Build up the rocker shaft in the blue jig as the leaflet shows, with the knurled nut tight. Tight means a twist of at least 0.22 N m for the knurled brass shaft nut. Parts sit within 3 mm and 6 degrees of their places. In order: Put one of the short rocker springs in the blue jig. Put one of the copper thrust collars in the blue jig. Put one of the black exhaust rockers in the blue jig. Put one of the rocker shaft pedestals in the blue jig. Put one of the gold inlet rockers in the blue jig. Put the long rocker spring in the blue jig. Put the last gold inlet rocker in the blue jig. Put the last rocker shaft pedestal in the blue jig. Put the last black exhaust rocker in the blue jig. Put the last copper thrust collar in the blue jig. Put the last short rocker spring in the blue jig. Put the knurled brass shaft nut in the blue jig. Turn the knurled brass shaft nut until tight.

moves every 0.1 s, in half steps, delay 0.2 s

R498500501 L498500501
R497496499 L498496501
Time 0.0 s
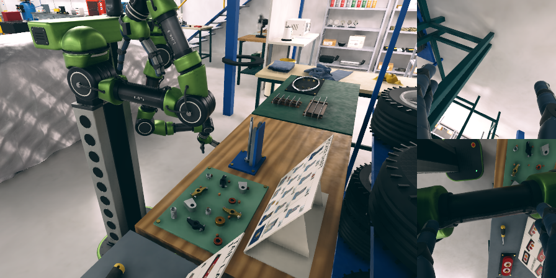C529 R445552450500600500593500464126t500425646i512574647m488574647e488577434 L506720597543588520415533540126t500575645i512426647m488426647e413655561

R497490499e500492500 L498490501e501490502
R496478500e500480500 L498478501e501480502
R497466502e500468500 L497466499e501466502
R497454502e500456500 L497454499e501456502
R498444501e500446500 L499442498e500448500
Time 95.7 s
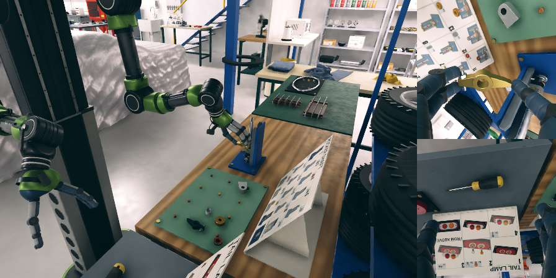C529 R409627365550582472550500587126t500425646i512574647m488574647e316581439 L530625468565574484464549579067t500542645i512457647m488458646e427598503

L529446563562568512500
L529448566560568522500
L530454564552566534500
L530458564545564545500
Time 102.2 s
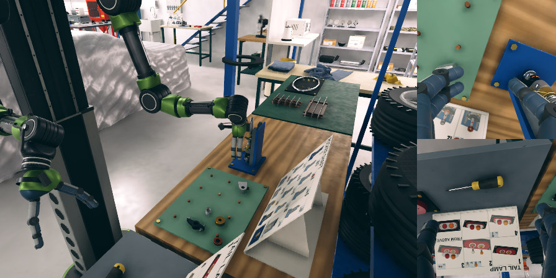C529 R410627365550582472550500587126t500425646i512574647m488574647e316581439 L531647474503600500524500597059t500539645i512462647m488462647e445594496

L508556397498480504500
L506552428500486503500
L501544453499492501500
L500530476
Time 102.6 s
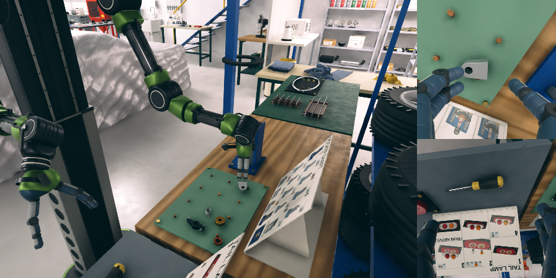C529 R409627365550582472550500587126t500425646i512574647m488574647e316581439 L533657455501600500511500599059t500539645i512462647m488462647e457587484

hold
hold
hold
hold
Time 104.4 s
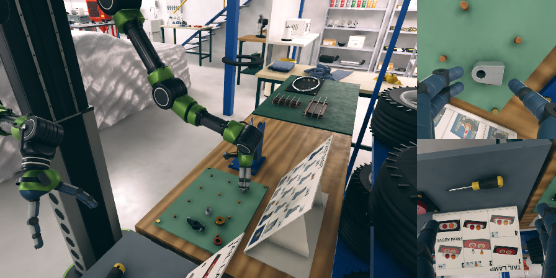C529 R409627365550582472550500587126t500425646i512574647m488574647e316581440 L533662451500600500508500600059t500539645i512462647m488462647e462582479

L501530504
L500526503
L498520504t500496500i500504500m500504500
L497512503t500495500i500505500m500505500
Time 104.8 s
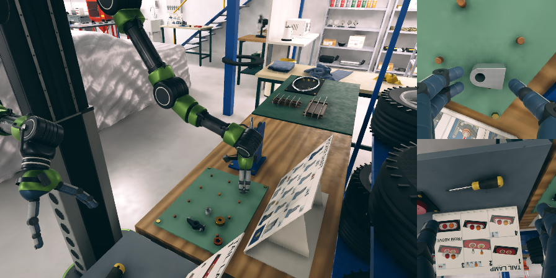C529 R409627365550582472550500587126t500425646i512574647m488574647e316581440 L534665451500600500508500600059t500539645i512462647m488462647e464581478

L499508501t500495500i500505500m500505500
Lt500495500i500505500m500505500
Lt500495500i500505500m500505500
Lt500495500i500505500m500505500
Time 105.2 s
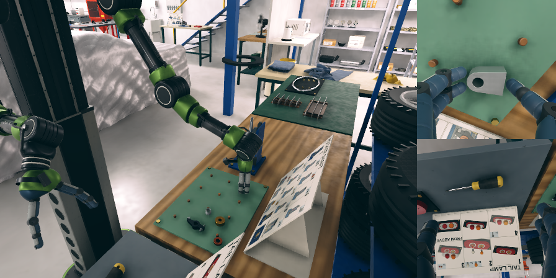C529 R409627365550582472550500587126t500425646i512574647m488574647e316581440 L534668451500600500508500600051t500535645i512466647m488466647e465580478

Lt500495500i500505500m500505500
Lt500501500i500501500m500505500
L499494501t500497499i500502499m500502499
L499476501500506500500t500493498i500506499m500504499
L498454504500516500500t500487497i500508498m500506498
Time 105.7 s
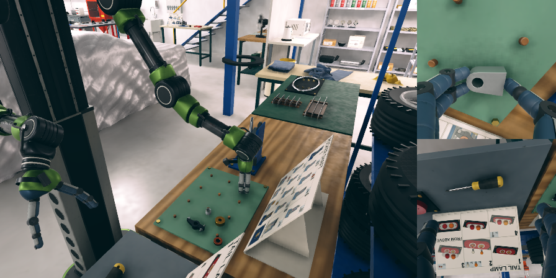C529 R409627365550582472550500587126t500425646i512574647m488574647e316581440 L534669451500600500508500600044t500531646i512470647m488471647e465580478

L499448511500536500500i500509498m500508498
L497456518500556500500
L498470525500570500500m500509498
L500480527501576499500
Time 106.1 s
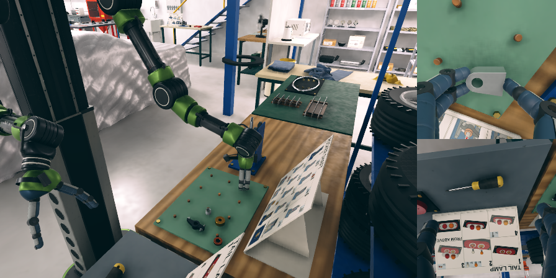C529 R410627365550582472550500587126t500425646i512574647m488574647e316581440 L534664452500600500516500599042t500529645i512470647m488471646e462583480

L501488528501578499500
L501494528501580499500
L502500530500580497500
L501504528499580499500
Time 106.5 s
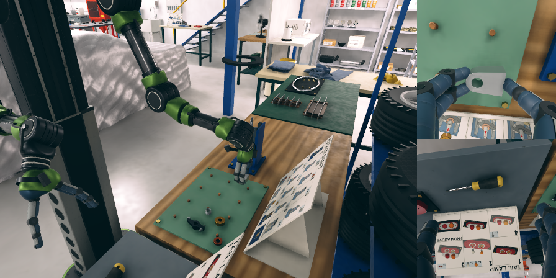C529 R409627365550582472550500587126t500425646i512574647m488574647e316581440 L534660455500600500552500585041t500529645i512470647m488471646e453589486

L500508527499580499500
L500514524500580497500
L500520518500576497500
L501526513500570497500
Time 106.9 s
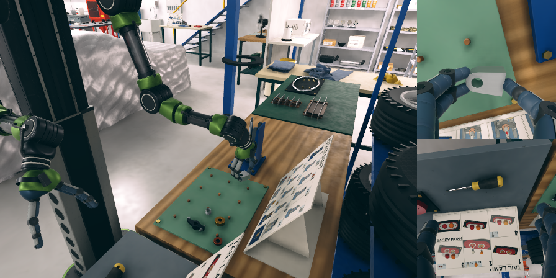C529 R409627365550582472550500587126t500425646i512574647m488574647e316581440 L535661460499600500584501555041t500529645i512470647m488471646e446593492

L499532508499554499500
L500536506499536499500t500492499i500507499m500506499
L498528504t500497500i500502500m500502500
Lt500501500i500499500m500499500
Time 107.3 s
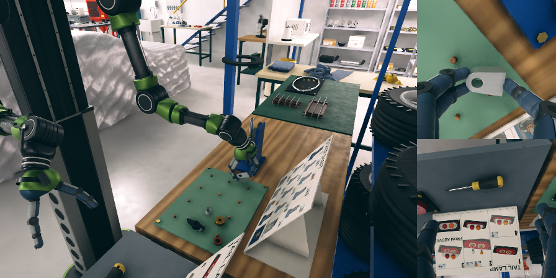C529 R409627365550582472550500587126t500425646i512574647m488574647e316581440 L535665462500600500598500519041t500529645i512470647m488471646e441595496

Lt500502500i500498500m500498500
Lt500503500i500497500m500497500
L497500500t500504500i500496500m500496500
Lt500507500i500494500m500493500
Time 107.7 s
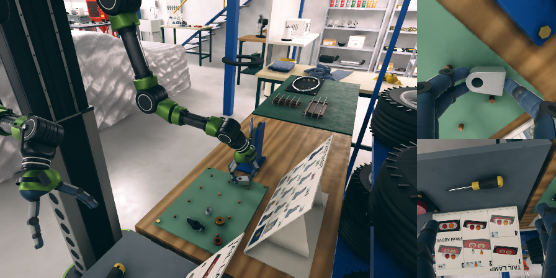C529 R410627365550582472550500587126t500425646i512574647m488574647e316581439 L535668462500600500599500511045t500531646i512469647m488470647e441595497

hold
Lt500504500m500496500
hold
hold
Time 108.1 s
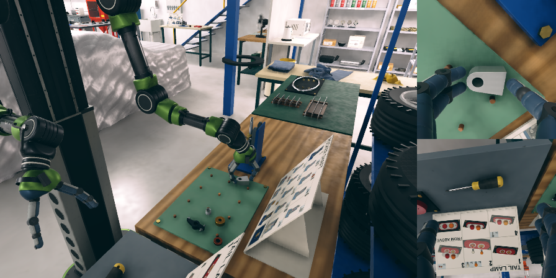C529 R409627365550582472550500587126t500425646i512574647m488574647e316581439 L535668462500600499599500511056t500537646i512464647m488464647e441595497

hold
L499472501500494500500
L499446501497484500500t500496500i500504500m500504500
L497424503494462500500t500492500i500507500m500507500
L494420502490438498500t500496500i500503500m500503500
L491424502489418496500t500498500i500503500m500503500
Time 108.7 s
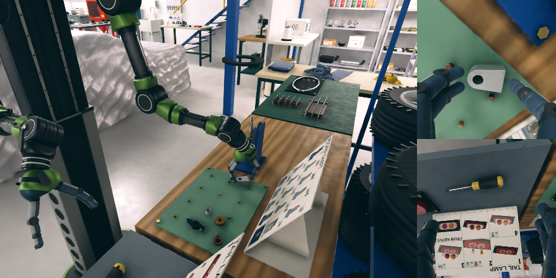C529 R410627365550582472550500587126t500425646i512574647m488574647e316581439 L535666462500600499599500514058t500538646i512463647m488463647e441595497

L489430502488408492500t500495500i500506500m500505500
L487444501489404491500
L486464502489404491500t500495500i500506500m500505500
L487498501491404490500t500496499i500504499m500504499
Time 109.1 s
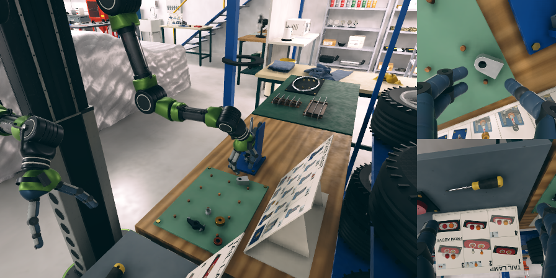C529 R409627365550582472550500587126t500425646i512574647m488574647e316581439 L534654462503600494587500549048t500533646i512468647m488468647e440595497

L490528501492408488500t500499500i500501500m500501500
L493548501495416488500m500501500
L496554501496428490500
L497552503498446491500
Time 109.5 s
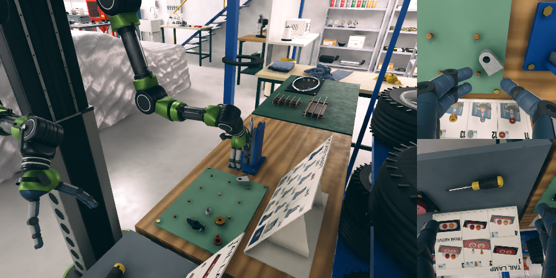C529 R409627365550582472550500587126t500425646i512574647m488574647e316581439 L532651462513599492551500586037t500527645i512474647m488473646e441594495

L499546501498464494500
L497532500500480497500
hold
L497506500500496500500
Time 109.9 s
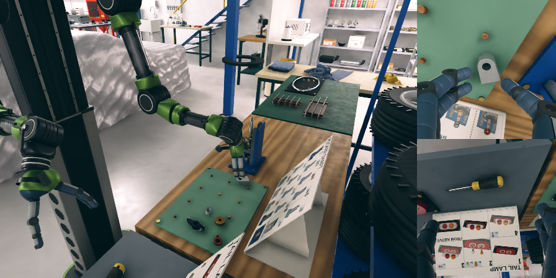C529 R410627365550582472550500587126t500425646i512574647m488574647e316581439 L532660462520598496519500598038t500528646i512473647m488473647e444593492

hold
hold
hold
L497510503
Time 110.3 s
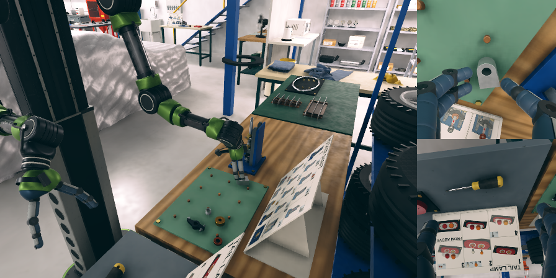C529 R409627365550582472550500587126t500425646i512574647m488574647e316581440 L532662462521598497515500599037t500528646i512473647m488473647e445593491

L497520503
L496528504
L496530501
L496526501
L497522500t500496500i500505500m500504500
